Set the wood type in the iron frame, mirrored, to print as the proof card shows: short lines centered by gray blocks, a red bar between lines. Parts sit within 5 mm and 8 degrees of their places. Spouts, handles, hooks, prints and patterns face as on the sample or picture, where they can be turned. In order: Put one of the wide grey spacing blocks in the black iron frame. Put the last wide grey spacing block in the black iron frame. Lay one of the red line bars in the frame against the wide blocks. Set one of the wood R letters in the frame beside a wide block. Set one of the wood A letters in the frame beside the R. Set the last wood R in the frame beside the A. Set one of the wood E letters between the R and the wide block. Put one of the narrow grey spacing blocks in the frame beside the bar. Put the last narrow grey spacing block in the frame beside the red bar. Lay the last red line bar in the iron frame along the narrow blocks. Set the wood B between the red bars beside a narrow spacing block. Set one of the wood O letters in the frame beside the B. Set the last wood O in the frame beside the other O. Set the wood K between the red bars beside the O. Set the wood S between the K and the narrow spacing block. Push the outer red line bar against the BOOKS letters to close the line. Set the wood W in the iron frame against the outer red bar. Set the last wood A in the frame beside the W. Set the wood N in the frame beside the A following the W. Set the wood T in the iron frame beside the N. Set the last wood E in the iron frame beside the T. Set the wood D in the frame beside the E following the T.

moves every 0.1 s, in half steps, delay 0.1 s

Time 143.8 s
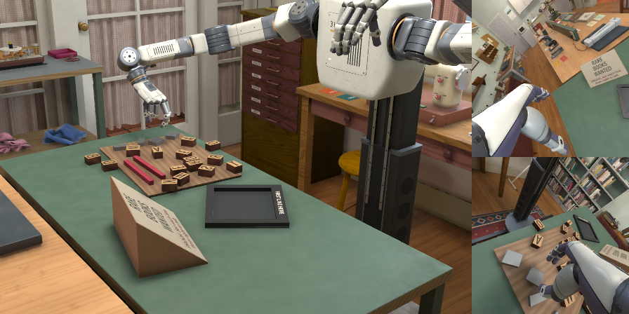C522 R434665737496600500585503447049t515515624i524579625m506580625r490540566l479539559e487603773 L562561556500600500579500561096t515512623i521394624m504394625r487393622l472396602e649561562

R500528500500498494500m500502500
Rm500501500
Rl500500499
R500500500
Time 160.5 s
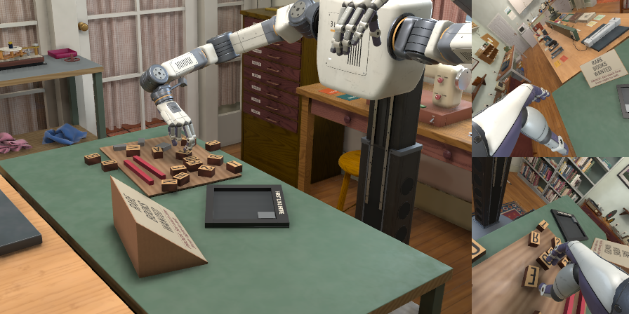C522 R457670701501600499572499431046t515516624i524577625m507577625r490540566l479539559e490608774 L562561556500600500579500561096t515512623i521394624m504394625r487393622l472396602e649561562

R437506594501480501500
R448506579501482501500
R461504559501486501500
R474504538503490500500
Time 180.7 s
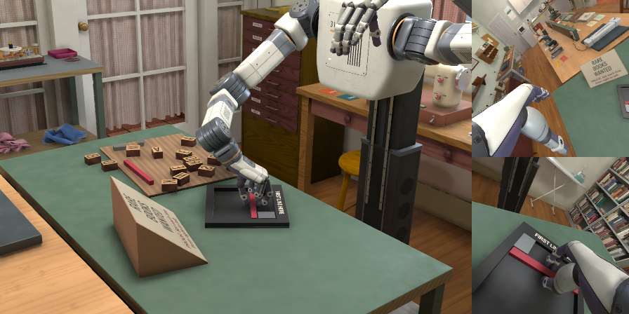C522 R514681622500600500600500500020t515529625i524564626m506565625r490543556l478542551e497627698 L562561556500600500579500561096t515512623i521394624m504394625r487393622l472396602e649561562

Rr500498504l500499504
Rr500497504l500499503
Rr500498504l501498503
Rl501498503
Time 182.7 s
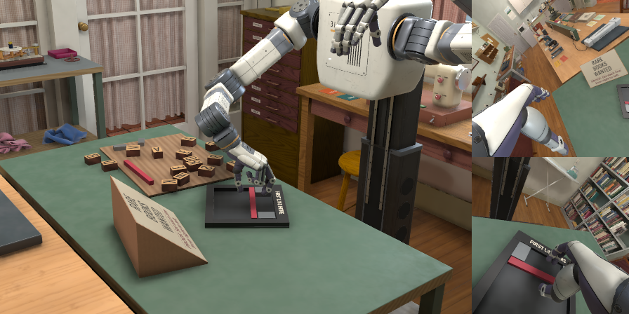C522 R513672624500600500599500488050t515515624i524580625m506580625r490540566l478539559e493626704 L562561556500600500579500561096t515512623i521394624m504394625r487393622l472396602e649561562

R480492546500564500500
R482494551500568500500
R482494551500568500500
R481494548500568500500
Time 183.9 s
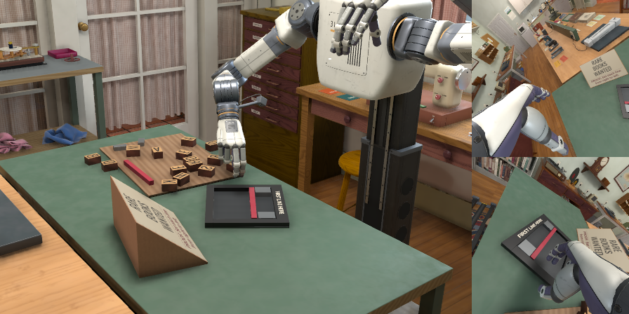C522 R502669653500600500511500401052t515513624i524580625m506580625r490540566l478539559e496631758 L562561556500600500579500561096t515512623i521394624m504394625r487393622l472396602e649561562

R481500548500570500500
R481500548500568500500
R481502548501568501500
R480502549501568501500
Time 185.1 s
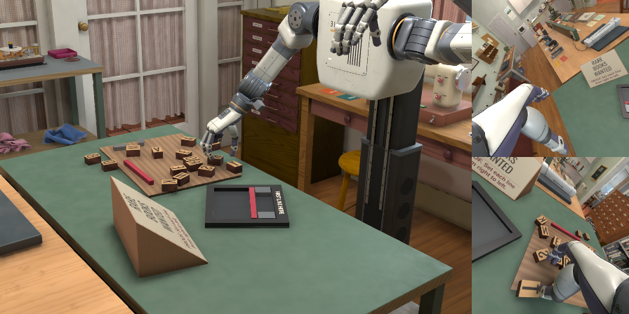C522 R490670683500600499402499478052t515513624i524580625m506580625r490540566l478539559e520643769 L562561556500600500579500561096t515512623i521394624m504394625r487393622l472396602e649561562

R483506546501566499500
R484506539503558500500
R488506532503548500500e513518477
R490504523501534499500
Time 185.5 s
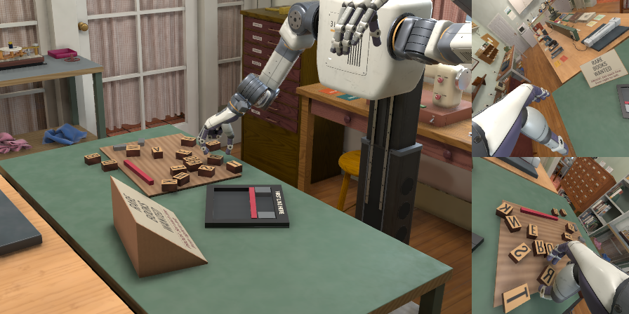C522 R487671691500600499401500516052t515513624i524580625m506580625r490540566l478539559e525648766 L562561556500600500579500561096t515512623i521394624m504394625r487393622l472396602e649561562

R495502514501522499500
R498500509
hold
R500500500500500500500
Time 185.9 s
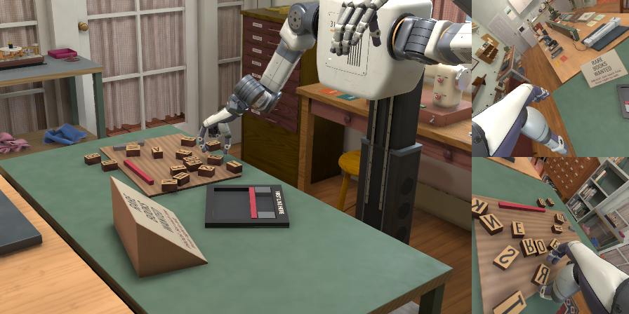C522 R486671694500600500406500533052t515513624i524580625m506580625r490540566l478539559e526649763 L562561556500600500579500561096t515512623i521394624m504394625r487393622l472396602e649561562

hold
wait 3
R499512499
R499524499
R500532500
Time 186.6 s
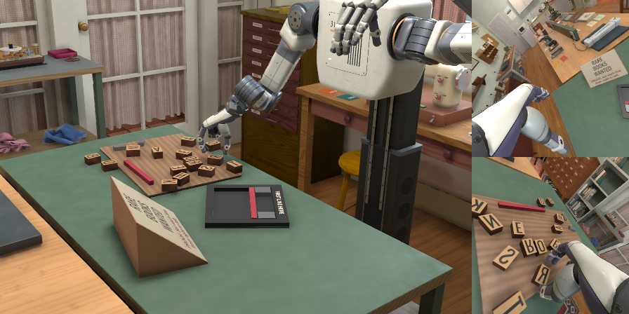C522 R485673694500600500406500533052t515513624i524580625m506580625r490540566l478539559e526649763 L562561556500600500579500561096t515512623i521394624m504394625r487393622l472396602e649561562

R500528500t500506500i500495500m500495500
R501518499
R500510500t500506500i500495500m500495500
Rt500504500i500495500m500495500
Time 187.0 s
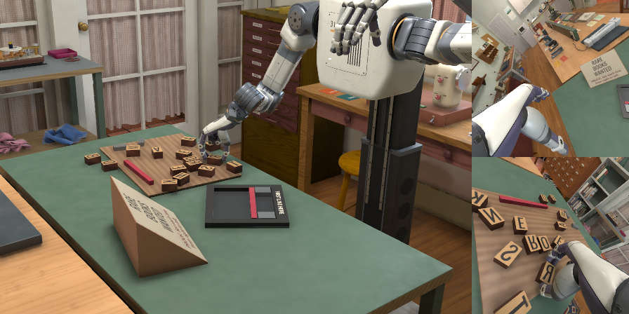C522 R485677694500600500406500533043t515518624i524576625m506576625r490540566l478539559e528650764 L562561556500600500579500561096t515512623i521394624m504394625r487393622l472396602e649561562

Rt500499500i500495500m500495500
Rt500501500i499500500m500499500
R500498500t500506499i499499500m500499499r500500499l501500499
R501490499r500500497l501500497
R501478499t500507499i500497499m500498499
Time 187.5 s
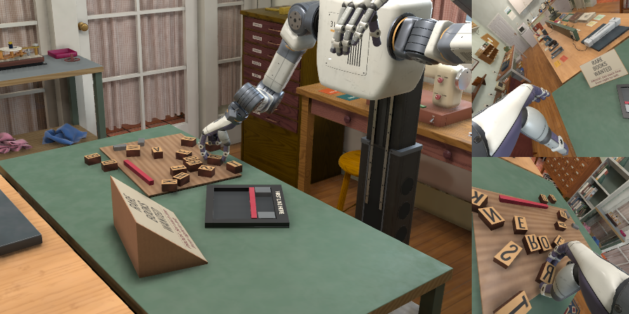C522 R485677694500600500406500533041t515519624i523575626m506575625r490540565l479539558e528650764 L562561556500600500579500561096t515512623i521394624m504394625r487393622l472396602e649561562

R500466500i500496499m500497499r500500497
R500464500r500500497l500500498
R500474500
R500488500r500501498l500501498
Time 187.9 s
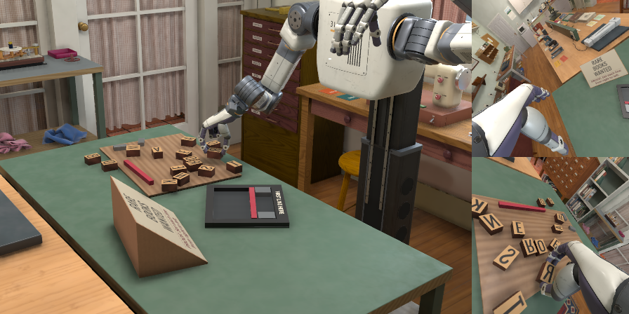C522 R486671694500600500406500533040t515519624i524574625m506574625r490540562l479539556e527650763 L562561556500600500579500561096t515512623i521394624m504394625r487393622l472396602e649561562

hold
hold
Rr499501498l500501499
R501500496500496500500
R505496488500486500500e489492506
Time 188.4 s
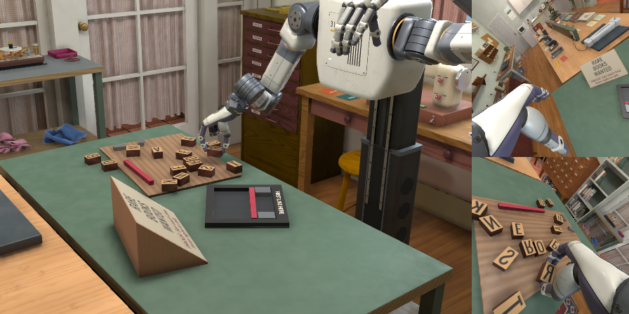C522 R486670694500600500406500533040t515519624i524574625m506574625r490541559l479541554e526650763 L562561556500600500579500561096t515512623i521394624m504394625r487393622l472396602e649561562

R510494477500472500500e482488511
R514492467499460501500
R518494459500450500500
R521494452500440500500
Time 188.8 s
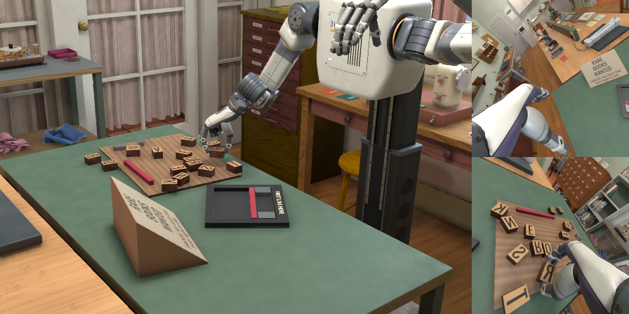C522 R488669689500600500401500513040t515519624i524574625m506574625r490541559l478541553e523648764 L562561556500600500579500561096t515512623i521394624m504394625r487393622l472396602e649561562

R524496446500434500500
R525498445500430500500
R524498443499430499500e464472513
R525498445499430499500e462472509
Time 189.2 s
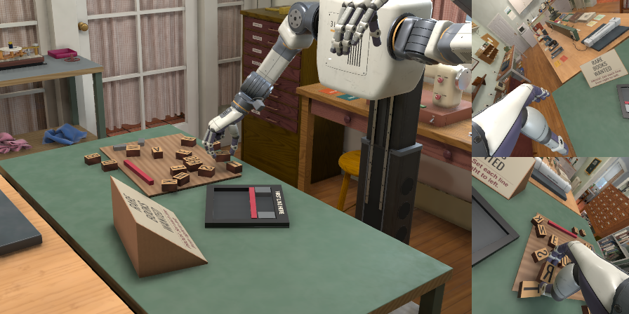C522 R493669677500600501407500463040t515519624i524574625m506574625r490541559l478541553e517643767 L562561556500600500579500561096t515512623i521394624m504394625r487393622l472396602e649561562

R524498443499432499500e462474504
R524498443499432499500e463478496
R524498443497432500500e461478489
R525500445497430500500t502506500
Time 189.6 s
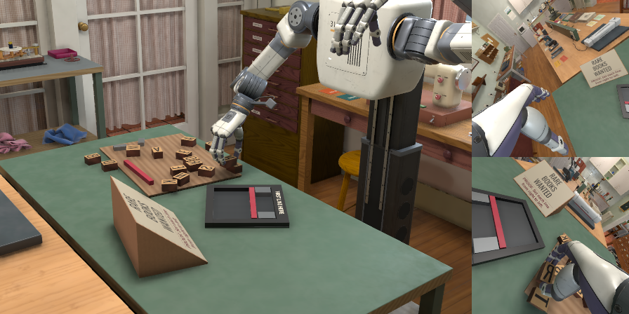C522 R497668668500600501429501430040t515519624i524574625m506574625r490541559l478541553e511639767 L562561556500600500579500561096t515512623i521394624m504394625r487393622l472396602e649561562

R524500443500430500500
R522498445500432500500
R524498443499432499500
R525500442499430499500
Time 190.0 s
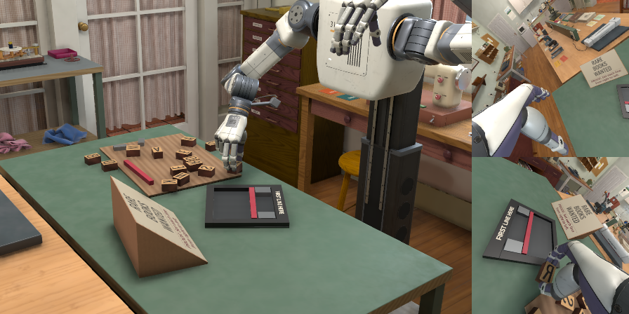C522 R502668657499600501468500405040t516519625i524574625m506574625r490541559l478541553e503636762 L562561556500600500579500561096t515512623i521394624m504394625r487393622l472396602e648561562

R524500443499430499500
R524500443499430499500t499506499m500497500
R524502443499432499500
R524502443500432500500
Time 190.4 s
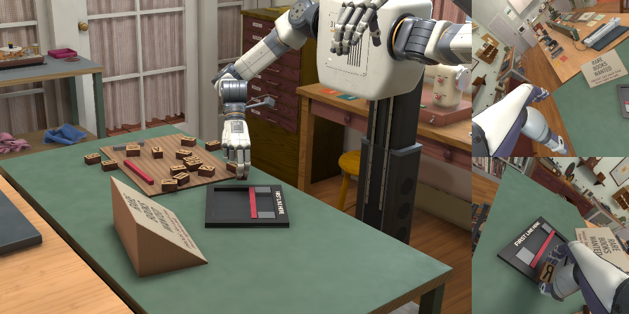C522 R507668646500600500515500401040t516519625i524574625m506574625r490541559l478541553e496633752 L562561556500600500579500561096t515512623i521394624m504394625r487393622l472396602e648561562

R525502445500432500500
R525502445500430500500
R525504445500432500500
R524502443500432500500
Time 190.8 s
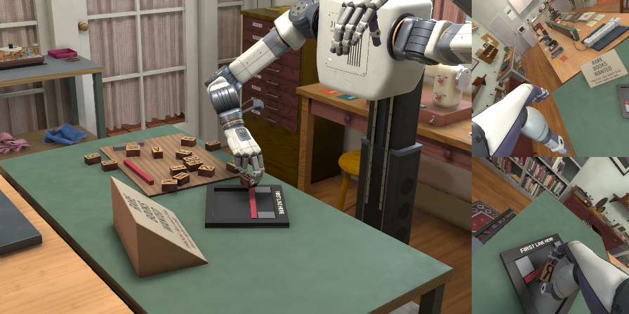C522 R512669634500600500563500422040t515519625i524574625m507574625r490541559l478541553e490631731 L562561556500600500579500561096t515512623i521394624m504394625r487393622l472396602e648561562

R524504443499430499500
R524504443499430499500
R525504445500430500500
R525502445499432501500
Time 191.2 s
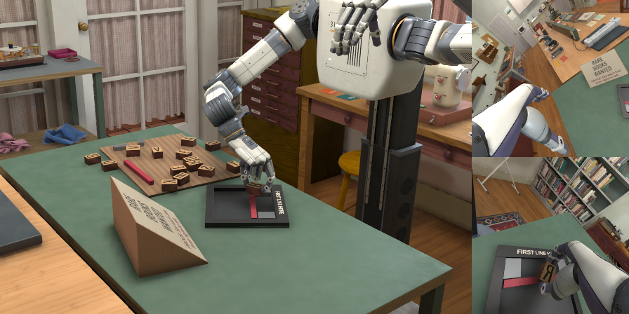C522 R516670624501600500589500454040t515519625i524574625m507574625r490541559l478541553e491629715 L562561556500600500579500561096t515512623i521394624m504394625r487393622l472396602e648561562

R521502449499438501500
R520502456500448500500
R515502468500460500500
R510500480500472500500
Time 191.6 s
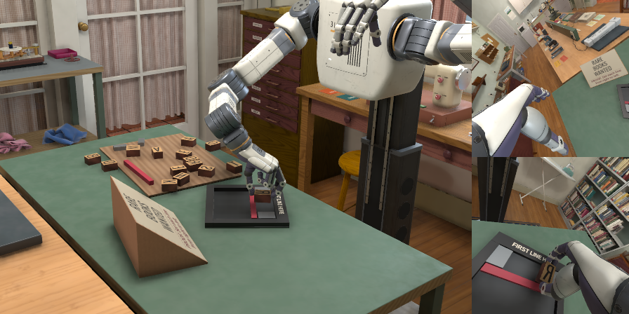C522 R521670614500600500600500492040t515519625i524574625m507574625r490541559l478541553e496623695 L562561556500600500579500561096t515512623i521394624m504394625r487393622l472396602e648561562

R505500488499484501500
hold
R499500499500498500500
hold
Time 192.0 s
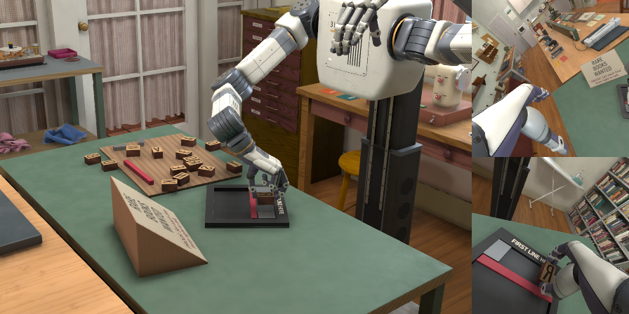C522 R521670612500600500600500502040t515519625i524574625m507574625r490541559l478541553e498621688 L562561556500600500579500561096t515512623i521394624m504394625r487393622l472396602e648561562

hold
hold
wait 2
R503514500
R504526501500498500500
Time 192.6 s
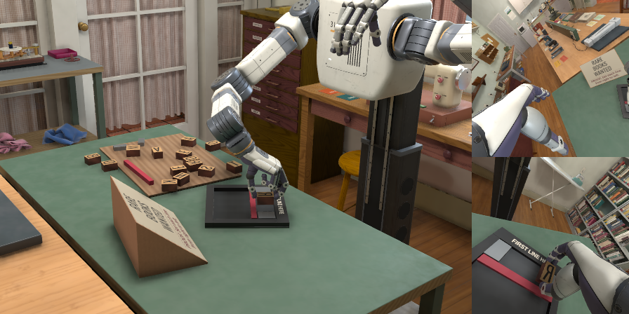C522 R521670612500600500600500502040t515519625i524574625m507574625r490541559l478541553e498621688 L562561556500600500579500561096t515512623i521394624m504394625r487393622l472396602e649561562

R504532501
R501528499
R500522497
R500512497
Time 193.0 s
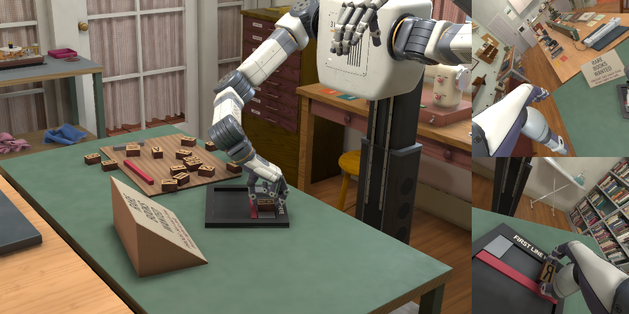C522 R522676612500600500600500503040t515519625i524574625m507574625r490541559l478541553e500623687 L562561556500600500579500561096t515512623i521394624m504394625r487393622l472396602e649561562

R501506496
R500502494t501505499i500498500m500498499
R500502494t500502500i500499500m500499500
Rt500499500i500501500m500501500
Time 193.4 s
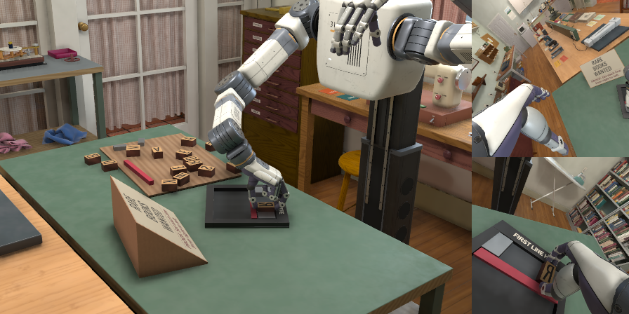C522 R522678611500600500600500503040t516519624i524574625m507574625r490541559l478541553e501623686 L562561556500600500579500561096t515512623i521394624m504394625r487393622l472396602e648561562

Rt500496500i500503500m500503500
Ri500504500m500504500
Rm500503500
Rt500499500i500501500r500499503l500500502
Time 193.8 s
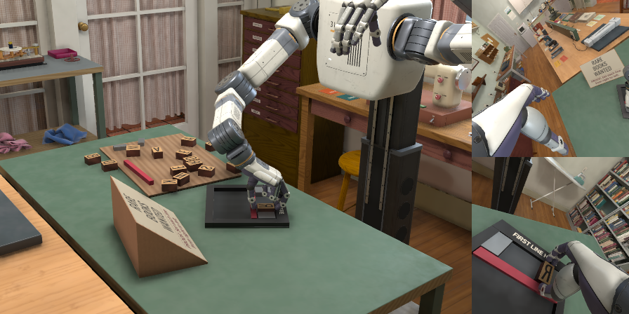C522 R522678611500600500600500503048t515515624i524578625m507578626r490541559l478541553e501623686 L562561556500600500579500561096t515512623i521394624m504394625r487393622l472396602e648561562

Rr500498503l500500503
Rr500498504l501498505
Rr500499503l501498503
Rl501499503
Rr500500502
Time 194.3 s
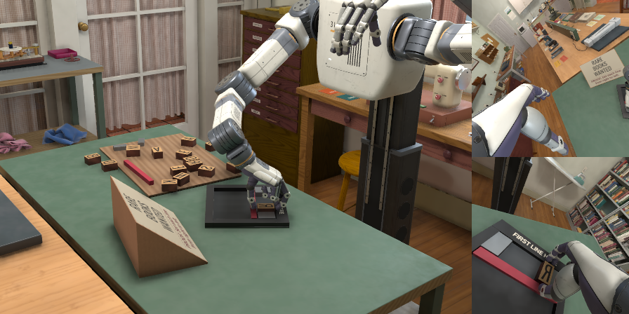C522 R522678611500600500600500503048t515515625i524578625m507578626r490539563l479540558e501623686 L562561556500600500579500561096t515512623i521394624m504394625r487393622l472396602e648561562

Rl500500501
Rr500501501
Rr500501501
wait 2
R500494500
R500486500
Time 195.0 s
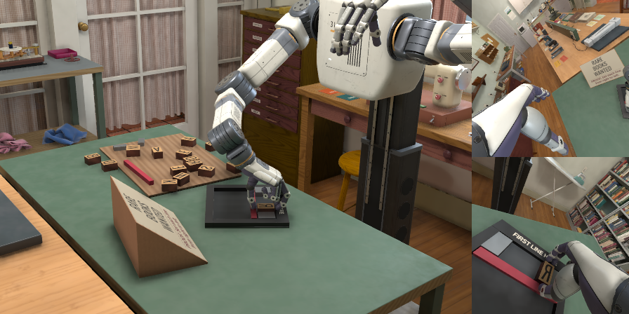C522 R522678611500600500600500503048t515515625i524578625m507578626r490540566l478539559e501623686 L562561556500600500579500561096t515512623i521394624m504394625r487393622l472396602e648561562

R500478500
R499478501500502500500t500499500i500502500m500502500
R495480512500510500500
R489484525500520500500
